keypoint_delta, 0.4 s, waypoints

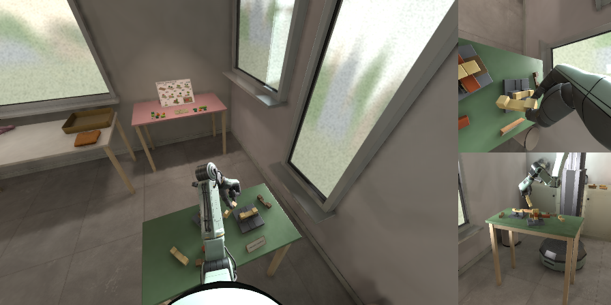R 19 718 469, 30 86 -40, 44 25 86, 7, tips 19 34 148, 21 72 150, 7 48 77, -14 45 71. Base. Head -4 40. Camera 1683, 0 64 77, 100 0 0

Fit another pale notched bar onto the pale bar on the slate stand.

R570530522514473471521463450t502521493i503480492m500501500r500500501 B500500500 E500501
